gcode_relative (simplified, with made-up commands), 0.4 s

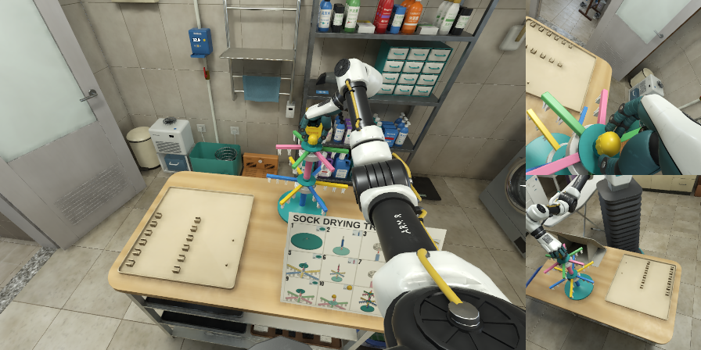R 545 -518 365, 0 0 -100, 79 61 0, 29, tips 15 25 125, 24 69 125, 6 69 125, -10 40 66, -21 39 59. Base. Head -30 42. Camera 65 -48 790, 64 -37 -67, -50 -87 0

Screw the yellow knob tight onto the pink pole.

G91 G1 X-0.4 Y0.0 Z0.6 A0.1 B0.1 C-6.1 S20.6
M100 (thumb) 0.7 5.3 -1.2
M100 (index) -0.4 -1.4 0.2
M100 (middle) 0.0 -2.0 -0.7
